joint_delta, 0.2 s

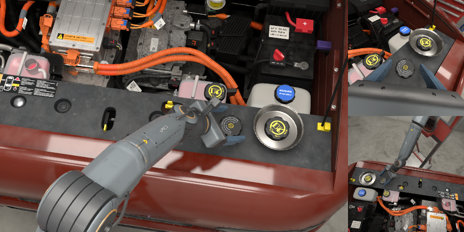R joints -22 46 93 -79 21 -77, 807 204 31, 66 -12 -75, -18 -98 0, 98. Torso joints 665. Camera 405 -63 1201, 22 31 -93, 81 -59 -1

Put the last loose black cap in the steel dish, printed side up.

R501511495486498514460
